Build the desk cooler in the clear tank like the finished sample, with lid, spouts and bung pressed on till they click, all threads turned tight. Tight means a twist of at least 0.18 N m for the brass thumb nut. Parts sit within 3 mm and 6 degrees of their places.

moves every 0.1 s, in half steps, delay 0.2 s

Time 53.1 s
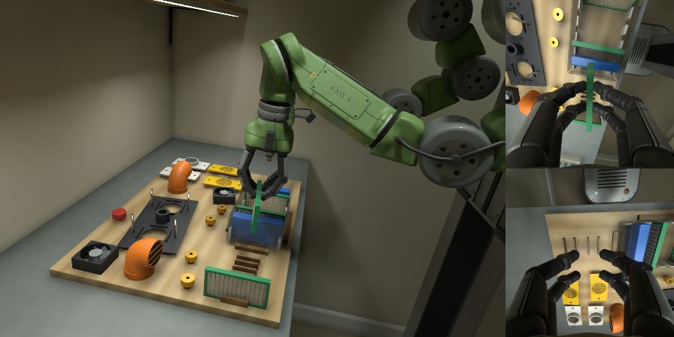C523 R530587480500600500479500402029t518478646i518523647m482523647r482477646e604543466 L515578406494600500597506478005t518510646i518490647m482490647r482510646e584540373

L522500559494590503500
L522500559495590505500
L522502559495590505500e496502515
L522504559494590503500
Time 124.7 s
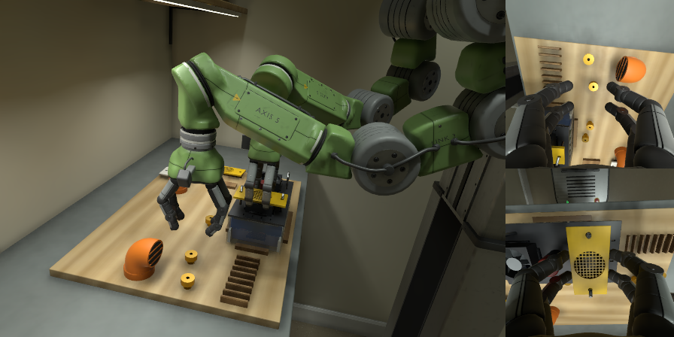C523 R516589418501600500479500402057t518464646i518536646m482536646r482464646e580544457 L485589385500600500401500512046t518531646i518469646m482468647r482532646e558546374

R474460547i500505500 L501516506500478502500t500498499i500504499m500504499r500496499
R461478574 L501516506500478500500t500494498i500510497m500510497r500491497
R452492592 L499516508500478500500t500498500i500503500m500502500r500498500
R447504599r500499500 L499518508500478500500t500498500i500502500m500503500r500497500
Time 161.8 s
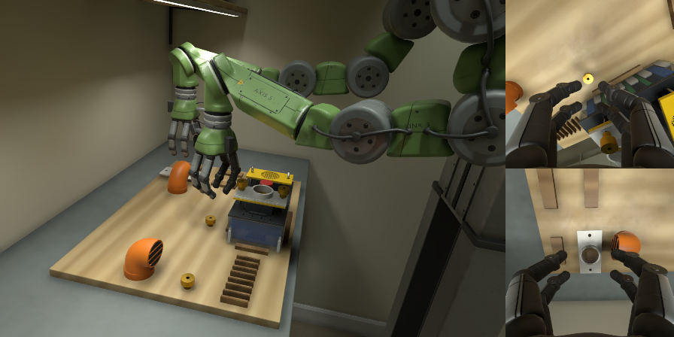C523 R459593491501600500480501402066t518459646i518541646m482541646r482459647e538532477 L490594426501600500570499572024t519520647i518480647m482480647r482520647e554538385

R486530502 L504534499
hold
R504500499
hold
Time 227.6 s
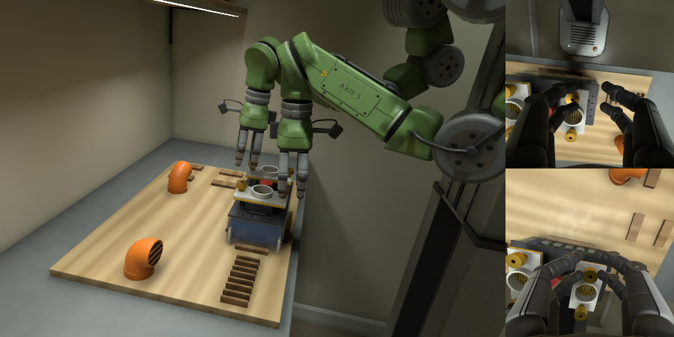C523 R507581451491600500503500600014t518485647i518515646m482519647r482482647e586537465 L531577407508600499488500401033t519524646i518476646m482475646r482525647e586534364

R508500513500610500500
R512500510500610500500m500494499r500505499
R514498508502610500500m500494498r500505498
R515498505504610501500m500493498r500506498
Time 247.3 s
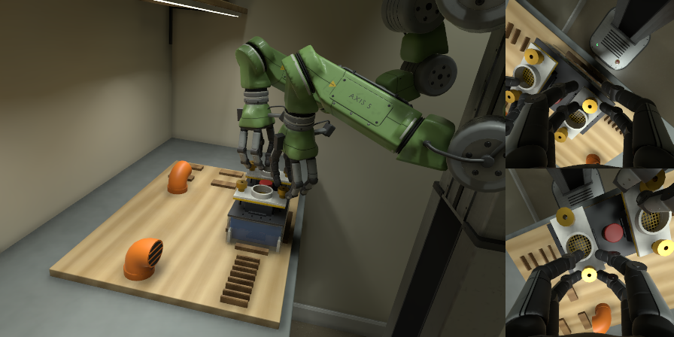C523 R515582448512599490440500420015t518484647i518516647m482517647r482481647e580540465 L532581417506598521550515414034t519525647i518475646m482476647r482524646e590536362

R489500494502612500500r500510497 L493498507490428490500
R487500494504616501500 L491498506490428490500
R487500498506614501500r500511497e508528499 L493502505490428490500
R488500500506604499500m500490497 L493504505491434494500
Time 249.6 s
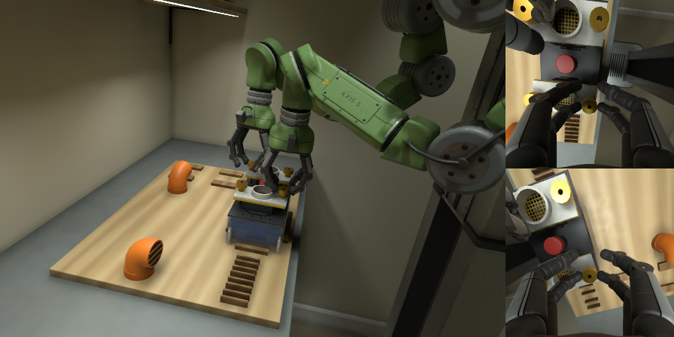C523 R509582447495599490411500546032t518476647i518524647m482518644r482481645e584546465 L529582419502599513599500487021t519518647i518481646m482480647r482520646e586538364

R510492498483430505500m500503501r500499500 L504500499500514500500t500492496i500512495m500514494r500486494e497510505
R516490501475398509500m500504502r500499500 L506500499498532500500t500492497i500513495m500516494r500484494
R517492505474386513500m500504502r500499501 L508500499496556501500i500508497
R516498507480384514500r500498501 L512500498496578503500r500486495
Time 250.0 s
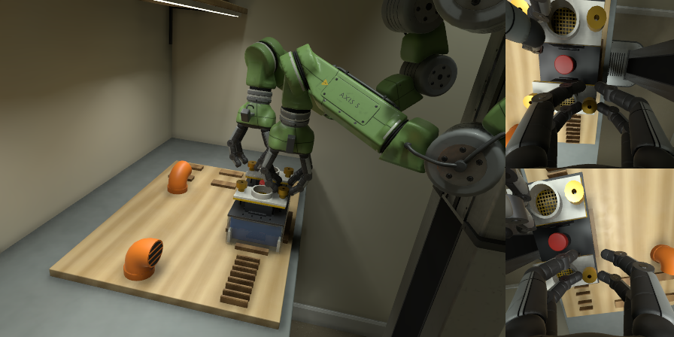C523 R510581446497599484403501525033t518475647i518525647m482520645r482480645e584545466 L529582419502599513598500482008t519512644i518488644m482482646r482519646e585540364

R516500507491384516500r500498501 L513498496496592503500
R514502508499386516500r500497501 L513498492496600503500
R512504510501386518500e489472498 L510500490498602500500e491510508
R510504512502384520500e491486496 L510500488498602500500e493508505
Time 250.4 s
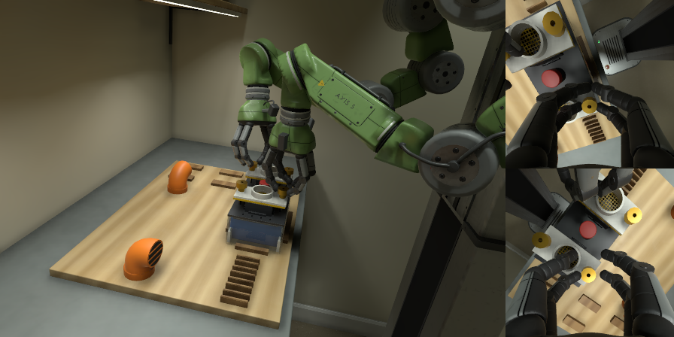C523 R513580447508596471417490446033t518475647i518525647m482524647r482478646e583539467 L531582418506600508577500436000t519509643i518495641m482482646r482518646e584540365

R506502513502386520500e493496495 L508498486500602500500e496498503
R502502514501386518500e495496497 L506498487500602500500e500490500
R501502514501384518500e497500496 L501500486500602500500e500492500
R500502512501384518500e504504497 L499500486500600500500e500494500
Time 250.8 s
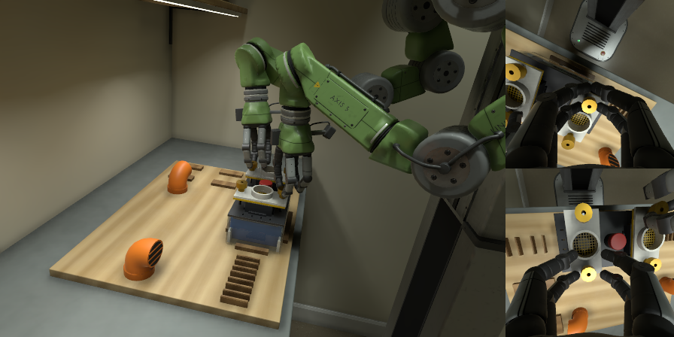C523 R515581450514597482485484402033t518475647i518525647m482524647r482476646e582535467 L532582416509600501513500401000t519509643i518495641m482482646r482518646e582541366

R498500511501386518500e510504498 L498498486500600500500e500496500
R494498509500386520500e512508500 L496498487498602500500e500496500
R489496508498386521500e516510501 L492500489498602500500e500498500
R489496506496386521500e517512503 L490500492498602500500e500498500
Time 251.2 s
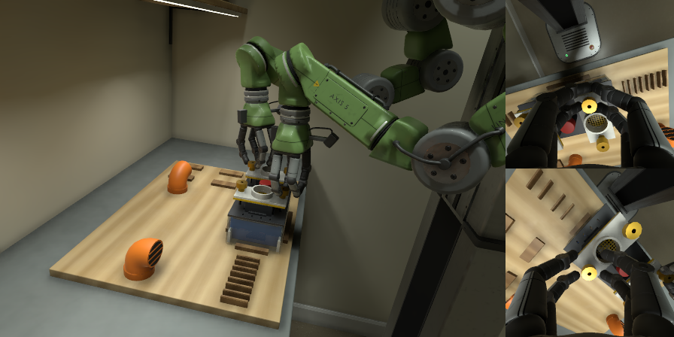C523 R514582453511599494564488424033t518475647i518525647m482524647r482476646e582535466 L532582413508600495443501418000t519509643i518495641m482482646r482518646e582540366

R488498502493386519500 L491498494498602500500e498500500
R488500500493388519500e511508504 L489498496496600501500e498502500
R487500496495386519500e509506504 L487498498494602501500e498504498
R486500492497386519500 L488498500492602501500
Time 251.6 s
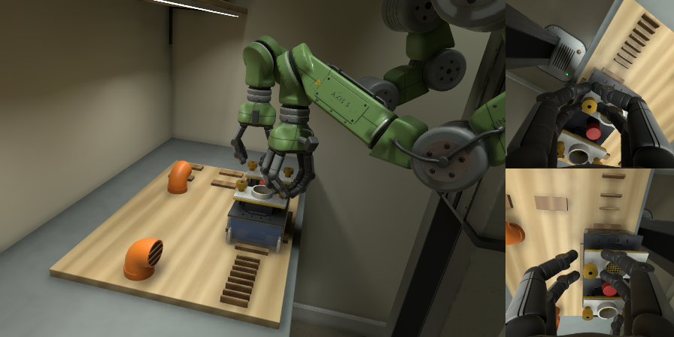C523 R511581455500600496600500497033t518475647i518525647m482524647r482476646e586537466 L529582411503599490402500478000t519509643i518495641m482482646r482518646e582540366

R488500490499386518500 L488498502494602503500
R492500487505386515500 L491498504496602503500e506522491
R495500483515386514500 L491498506498600502500e510516488
R496498478519386513500 L493500507500602502500e510520490
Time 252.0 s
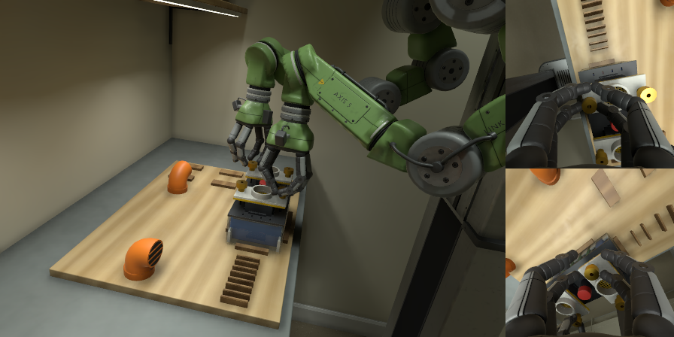C523 R508582453493599490569512571033t518475647i518525647m482524647r482476646e587537467 L526582412494599487413501550000t519509643i518495641m482482646r482518646e581543367

R500500480520386509500 L494498509500602502500
R501498486517410503500 L495498507500580502500
R501500492508454501500 L496498503500540502500
hold
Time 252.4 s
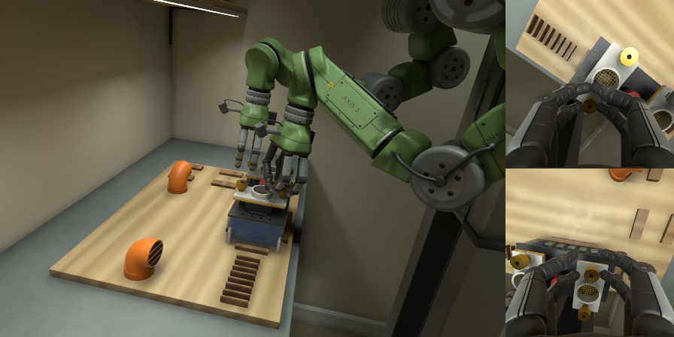C523 R507582450491600495492504600033t518475647i518525647m482524647r482476646e587533466 L525582414486599495470501595000t519509643i518495641m482483646r482518646e583547365

hold
R502498500
hold
hold
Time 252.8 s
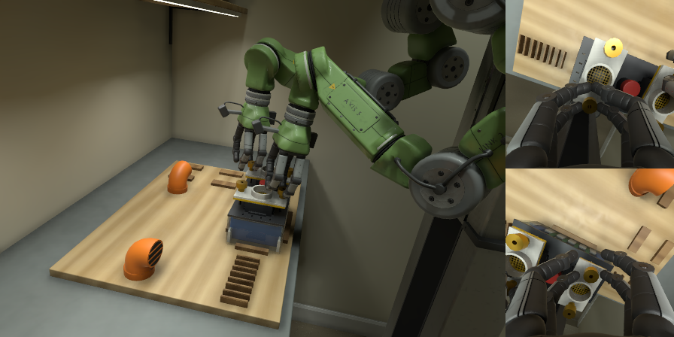C523 R507582449492600497472500596033t518475647i518525647m482524647r482476646e587532465 L525582415485599498488501599000t519509643i518495641m482483646r482518646e583549364

R500500500t500506500i500495500m500495500r500504500 Lt500501500i500499500m500513495r500487495
R500500502502500502500 Lt500506502i500492503m500505498r500495498
Rt500506500i500495500m500495500r500505500 Lt500513503i500484505m500496500r500503500
Rt500504500i500495500m500495500r500505500 Lt500514503i500483505m500493501r500506501
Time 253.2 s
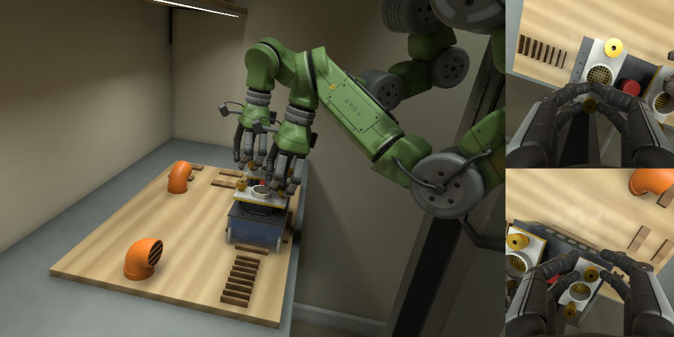C523 R507582449492600497473500596028t518479647i518522647m482522647r482477646e587532466 L525582415485599498487501599000t519510643i518494642m482483646r482518646e583549365

Ri500496500r500504500 Lm500493501r500506501
R500500500500504500500t500503499i500496498m500495498r500503499 L500500500502494500500i500494501
R500500500500512500500t500506498i500491497m500489496r500509497 L501500494508464499500m500499500r500501500
R500500502500526500500t500499500i500499500m500497499r500503500 L502498489514432498500
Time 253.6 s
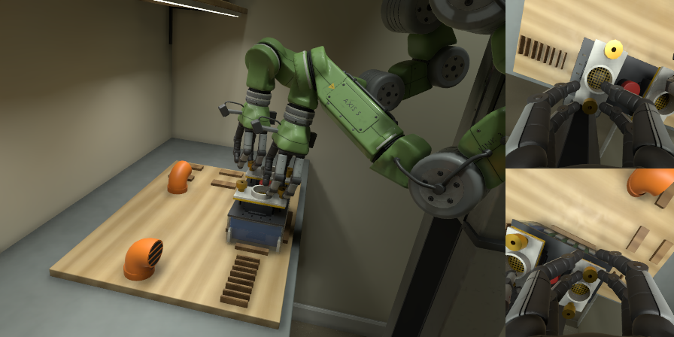C523 R507582449491600498473499596017t518484647i518517647m482519647r482481647e587532466 L524582414485599498487500599031t519524646i518477647m482476647r482524647e583549365

R501498508500560500500t500498501i500502502m500497500r500503501 L506498487518416497500
R502498512500594500500i500504502r500504500 L506498487519412494500
R504500513500610500500m500495499 L508500488517412493500
R508500513500614500500r500505499 L511500492514414489500
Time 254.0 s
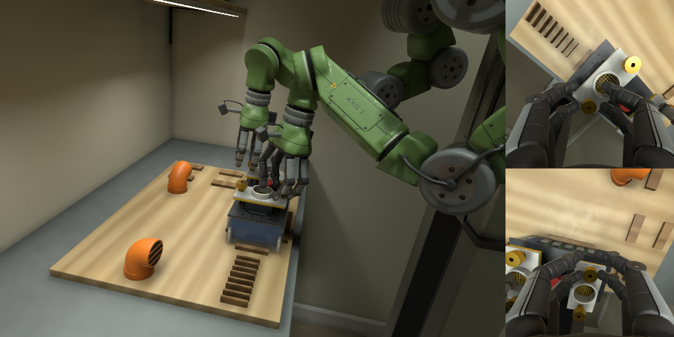C523 R507582451491600501504499600014t518484647i518515646m482519647r482481647e587533465 L525582413487599501442492581033t519525647i518476647m482475647r482525647e585547363

R510500512500614500500m500494498 L511498494510414486500
R514500510500614502500m500493498 L511498496507414484500
R515498505502614502500m500492498 L511498496507414484500
R517500503504614501500r500505498 L514500498508416486500
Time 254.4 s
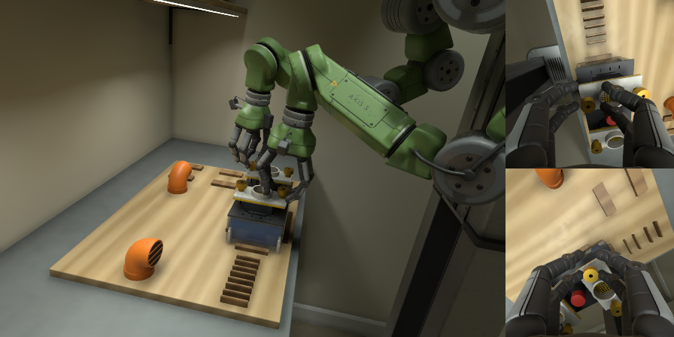C523 R508582454494600507576500565016t518484647i518516647m482520648r482483647e585537465 L526582411494600504405493530033t519525647i518476647m482475647r482525647e588542362

R516500499506614501500m500491497 L514500499508416486500
R517498495508614499500m500490497 L512500500506414487500
R515498491506614497500m500490497 L511500504504414487500
R512498490506612497500m500490497r500506498 L511502506503414485500
